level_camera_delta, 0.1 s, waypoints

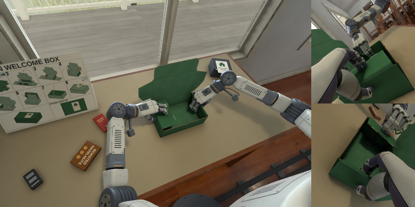R 288 730 516, -7 100 -3, -93 -7 -37, 15, tips 14 29 124, 23 58 124, 6 60 124, -10 44 56, -22 41 52. L 77 690 437, 52 83 22, -77 56 -30, 48, tips 15 -15 124, 24 -79 125, 6 -77 125, -10 -40 66, -21 -39 60. Base. Camera 775, 7 80 59, 100 -9 0

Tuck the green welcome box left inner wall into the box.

R503507501498500501485t501505499i500500500m500500500r500498501l500499500 L506510503496500509499t500499500i500500500m500500501r500500500l500500500 B500500500
